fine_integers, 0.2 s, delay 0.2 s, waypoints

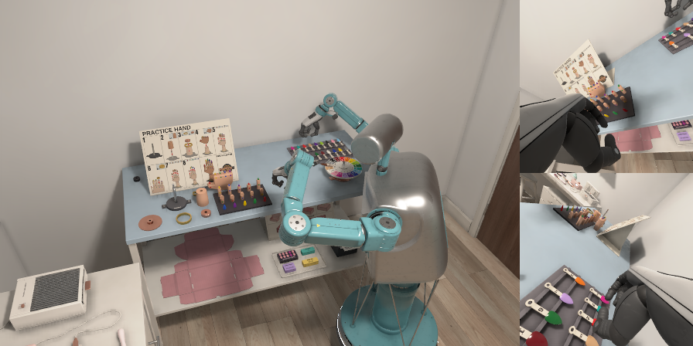R 497 -550 93, 1 0 -100, 91 41 1, 7, tips 18 31 106, 18 63 108, 6 44 74. L 522 2 165, 0 0 -100, -87 49 0, 7, tips 18 -31 106, 18 -63 108, 6 -44 74. Base. Camera 256 1340 1221, 21 -79 -58, -97 -24 -2
49693,-54971,9342,17014,26324,153,684,1754,3128,10610,1820,6266,10767,592,4357,7440,52193,194,16550,-15801,27147,-16,726,1803,-3093,10633,1787,-6284,10810,629,-4354,7384,0,0,0

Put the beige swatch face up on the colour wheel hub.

48034,-57242,3344,16797,26492,22,716,1755,3181,10560,1740,6329,10715,563,4365,7401,52174,183,16535,-15804,27137,0,731,1805,-3047,10700,1783,-6269,10798,627,-4365,7407,5,5,-6
